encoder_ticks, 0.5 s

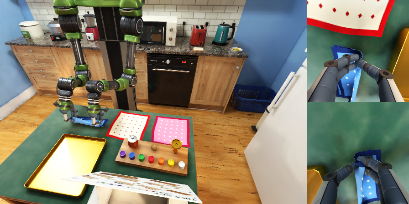R joints -18 10 108 -13 -79 -162, 553 -90 840, 0 0 -100, -100 3 0, 0, tips 0 -4 141, 12 7 144, -12 7 145. L joints -18 10 107 -12 -79 -164, 558 93 844, 0 0 -100, 100 0 0, 0, tips 0 4 141, 12 -6 144, -12 -8 144. Torso joints 561. Base. Camera 1140 531 1534, -77 -12 -63, -16 99 0
1838,2159,3274,1900,1144,206,0,0,-4,141,12,7,144,-12,7,145,1847,2167,3270,1915,1144,182,0,0,4,141,12,-6,144,-12,-8,144,561,0,0,2048

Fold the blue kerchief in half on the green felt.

1850,2185,3203,1904,1191,207,0,0,13,131,12,-8,136,-12,-8,137,1857,2192,3195,1918,1197,183,0,0,-12,132,12,7,138,-12,7,137,562,0,0,2048
